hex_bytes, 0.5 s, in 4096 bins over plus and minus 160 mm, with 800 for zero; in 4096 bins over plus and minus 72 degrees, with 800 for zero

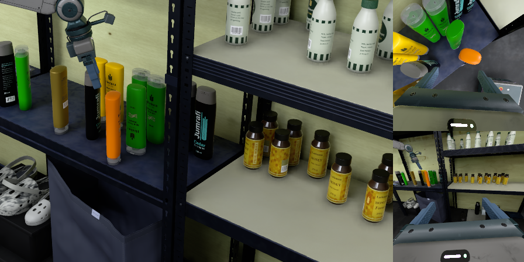R -134 737 748, 41 7 91, 91 -5 -40, 110. L -243 695 1670, 29 96 5, 18 -1 -98, 93. Camera 945, 2 45 89, 100 -5 0

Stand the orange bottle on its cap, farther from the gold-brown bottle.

8008018008008008000008B68C38407C481F8D5268
